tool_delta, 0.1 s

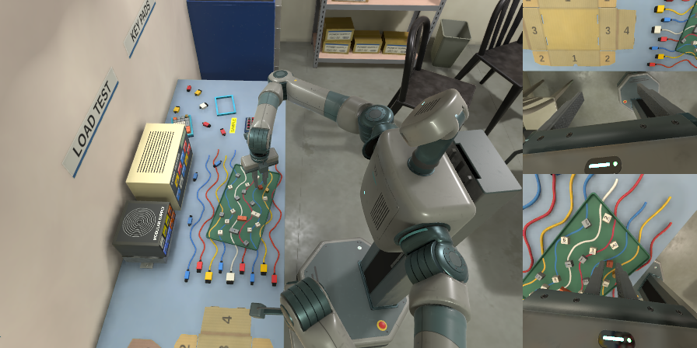R -18 1076 732, 0 100 0, 93 0 36, 26. L 68 846 147, 0 100 0, -10 0 100, 128. Base. Camera 1119, -1 81 58, 100 1 0

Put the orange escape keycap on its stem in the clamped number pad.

R499500513500500501500 L500500500500500500500 B500500500
